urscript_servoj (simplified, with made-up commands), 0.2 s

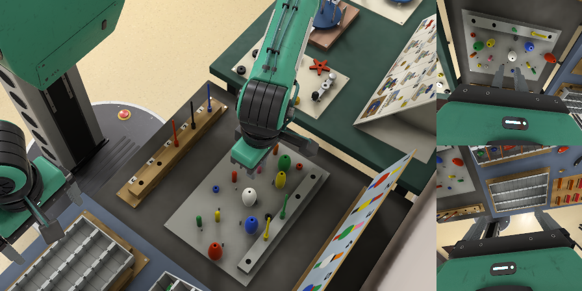R joints 113 69 -89 119 -71 106 -127, 452 -344 1063, 0 0 -100, 0 -100 0, 110. L joints 93 17 -91 88 93 -90 70, 602 8 911, -1 0 -100, 0 -100 0, 23. Torso joints 542. Base. Camera 858 -423 1797, -33 41 -85, 79 61 -2
right: servoj([1.9766, 1.1987, -1.5479, 2.0818, -1.2395, 1.8428, -2.2110])
right: rq_move(0)
left: servoj([1.6221, 0.3038, -1.5910, 1.5304, 1.6287, -1.5732, 1.2219])
left: rq_move(202)
set_torso([0.542])
set_base([0.000, 0.000, 0.0000])

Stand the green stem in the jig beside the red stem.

right: servoj([1.9810, 1.1972, -1.5453, 2.0789, -1.2345, 1.8475, -2.2106])
left: servoj([1.6195, 0.2490, -1.5967, 1.3491, 1.6201, -1.5692, 1.0948])
set_torso([0.540])
set_base([0.000, 0.000, 0.0001])
